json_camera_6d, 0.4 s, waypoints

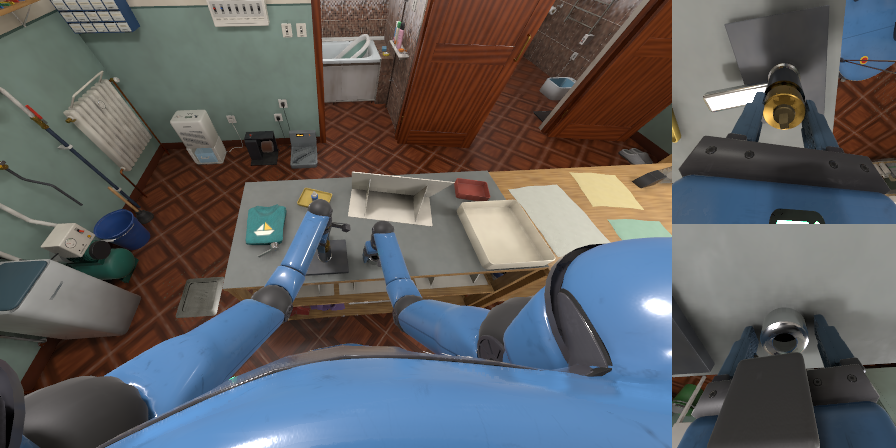R 169 150 993, 0 56 83, 99 -14 9, 75. L -50 81 904, 0 56 83, -26 80 -54, 48. Base. Camera 924, 0 -56 -83
{"right": {"position": [0.169, 0.150, 0.993], "rotation": [-0.165, -0.816, 0.554, 0.986, -0.137, 0.092], "gripper": 0.075}, "left": {"position": [-0.050, 0.081, 0.904], "rotation": [0.967, 0.213, -0.144, -0.257, 0.803, -0.538], "gripper": 0.048}, "base": [0.000, 0.000, 0.000]}

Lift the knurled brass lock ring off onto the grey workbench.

{"right": {"position": [0.170, 0.150, 0.994], "rotation": [-0.165, -0.816, 0.554, 0.986, -0.137, 0.092], "gripper": 0.075}, "left": {"position": [-0.050, 0.079, 0.904], "rotation": [0.885, -0.386, 0.261, 0.466, 0.736, -0.492], "gripper": 0.038}, "base": [0.000, 0.000, 0.000]}
